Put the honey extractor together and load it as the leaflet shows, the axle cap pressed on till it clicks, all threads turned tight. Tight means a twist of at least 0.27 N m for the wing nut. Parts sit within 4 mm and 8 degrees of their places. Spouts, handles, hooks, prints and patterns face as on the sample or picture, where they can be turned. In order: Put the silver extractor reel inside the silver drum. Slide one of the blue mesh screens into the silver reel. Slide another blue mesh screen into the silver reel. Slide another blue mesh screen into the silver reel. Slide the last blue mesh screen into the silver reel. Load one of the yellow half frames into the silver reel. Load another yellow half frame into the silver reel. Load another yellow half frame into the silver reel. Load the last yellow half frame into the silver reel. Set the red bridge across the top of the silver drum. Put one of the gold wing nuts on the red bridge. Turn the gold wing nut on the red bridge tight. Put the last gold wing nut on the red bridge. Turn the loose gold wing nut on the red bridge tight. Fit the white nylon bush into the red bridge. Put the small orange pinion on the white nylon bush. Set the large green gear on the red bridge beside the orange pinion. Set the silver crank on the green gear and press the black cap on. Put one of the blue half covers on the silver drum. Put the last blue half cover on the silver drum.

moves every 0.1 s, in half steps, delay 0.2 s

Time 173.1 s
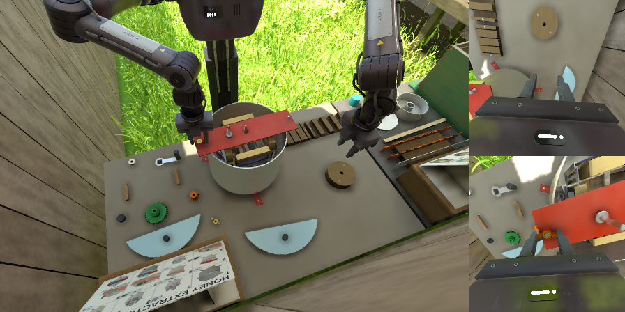C559 R469668367500600500600500510038e404573392 L587658351500600500531500405039e591566423

R498500501500500500500
hold
hold
hold
hold
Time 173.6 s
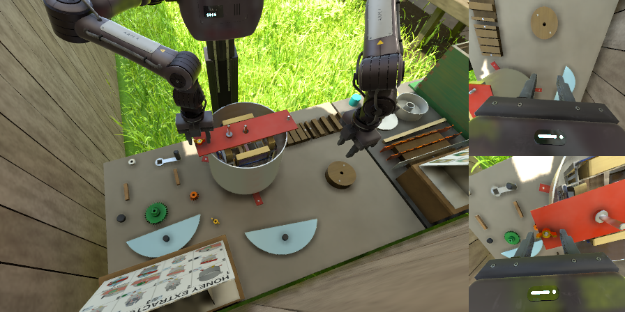C559 R469668366500600500600500510051e405573392 L587658351500600500531500405039e591566423

R499494487
R504492473
R526494474
R540498488e550492484
R515500511e526478496
R483498533e486482508
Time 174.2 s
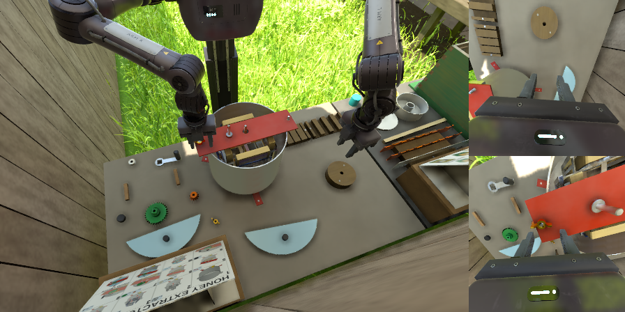C559 R473667362500600500600500510051e408572391 L587658350500600500531500405039e591566422

R478498548
R490498549500498500500
R510500548501496502500
R533500534500496500500
R545500510
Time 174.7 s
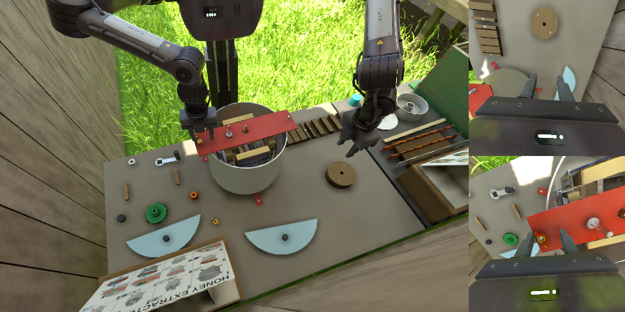C559 R472667371500600500599500511052e407569392 L587658351500600500531500405039e591566423

R543498485502496499500
R530498467
R511498457499498498500
R489500455497496499500
R469500465
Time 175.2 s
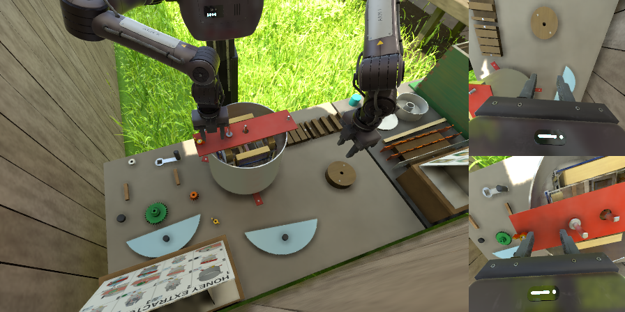C559 R481667369500600501599500514051e415570389 L587658351500600500531500405039e591566422

R455500490500496500500
R452498515
R462498535500498500500
R477500546500496500500e480494508
R499500552
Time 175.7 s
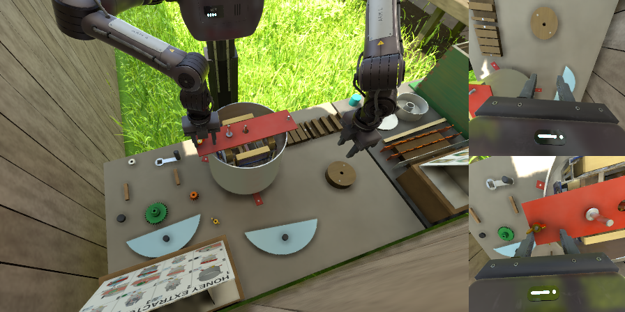C559 R473667365500600500599500517051e410570391 L588658350500600500531500405039e591566423

R519500548500498500500
R537500524500496500500
R547500499
R540498476500496500500
R524498463
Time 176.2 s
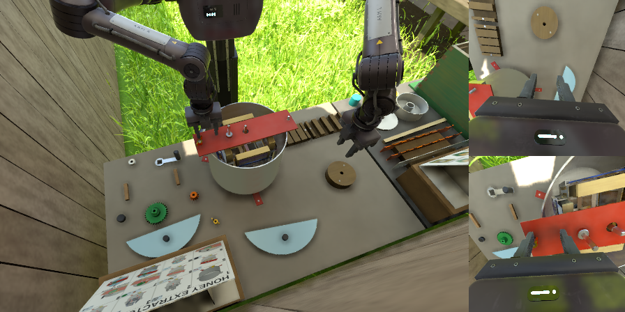C559 R477668374500600500598500520052e410569391 L587658351500600500531500405039e591566422

R502498456500496500500
R481498458
R463500478500498500500
R451500500499496498500
R453500523
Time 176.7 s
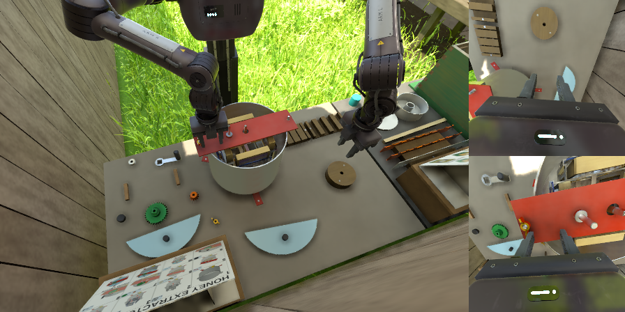C559 R479668364500600500597500523051e416569389 L588658351500600500531500405039e591566422

R466500539498498501500
R485500549501496502500e487496505
R506500552501496502500e506492500
R531498535500498500500e527498491
R545498516500498500500
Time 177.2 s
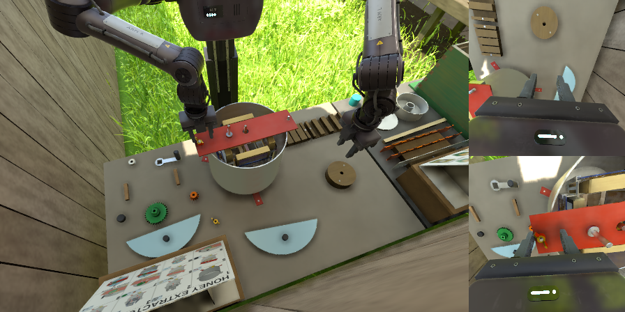C559 R471668372500600500596500527052e407569392 L587658350500600500531500405039e591566423

R544498491500496500500
R534500471
R515500457502496499500
R497498454499496498500
R473498465499496498500
